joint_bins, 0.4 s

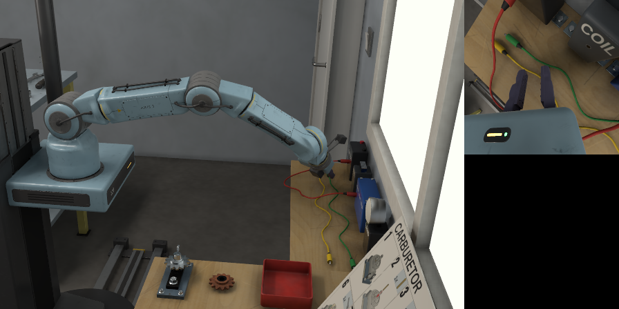R joints 5 71 15 53 25 41 88, 825 117 52, 41 54 -74, 79 -61 0, 24. Torso joints 531. Base. Camera 663 -1410 799, -8 91 -42, 99 10 2

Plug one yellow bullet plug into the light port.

129 150 149 95 108 179 75 84 128 128 128 128
